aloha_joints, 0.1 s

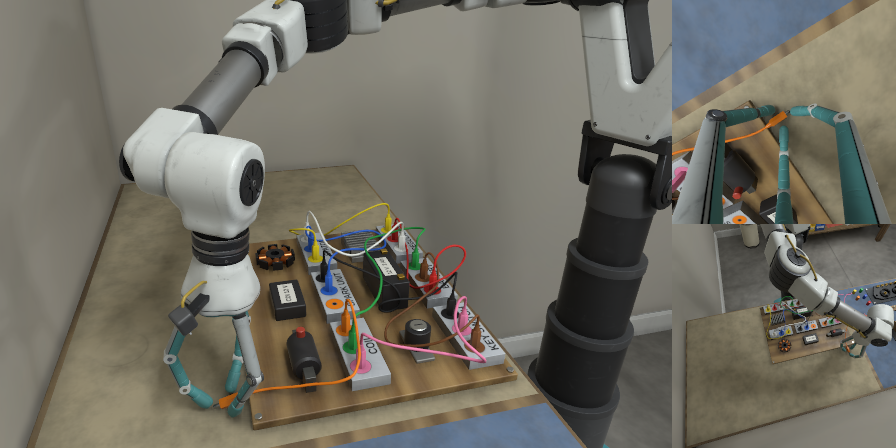R joints 82 20 -108 57 -90 65 -64, 656 -86 4, 9 -2 -100, 23 -97 4, 29, tips 0 -22 199, 15 9 200, -19 11 199. Torso joints 464. Base. Camera 785 384 474, -48 -76 -44, -85 53 0
[1.432, 0.350, -1.885, 1.003, -1.571, 1.140, -1.110, 0.16, 0.000, -0.022, 0.199, 0.015, 0.009, 0.200, -0.019, 0.011, 0.199, 0.464, 0.000, 0.000, 0.000]

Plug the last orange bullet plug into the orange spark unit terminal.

[1.427, 0.346, -1.886, 0.997, -1.573, 1.135, -1.113, 0.17, 0.000, -0.022, 0.199, 0.015, 0.009, 0.200, -0.019, 0.012, 0.199, 0.465, 0.000, 0.000, 0.000]
